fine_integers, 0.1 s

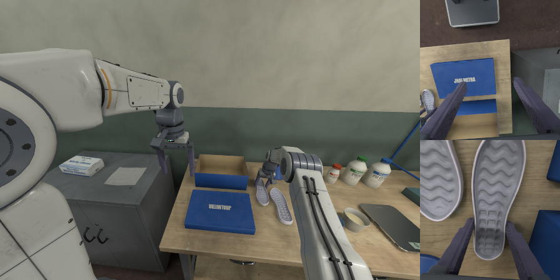R 882 -242 900, 13 7 -99, 3 100 7, 51. L 592 145 1243, 0 0 -100, 0 100 0, 80. Camera 251 8 1556, 87 8 -49, 9 -100 0
88225,-24158,90023,496,30056,1092,5090,59191,14478,124271,7,-31399,-12,8000

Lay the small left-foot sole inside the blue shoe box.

88233,-24158,91604,488,30050,1092,4390,59181,14477,124285,7,-31399,-12,8000
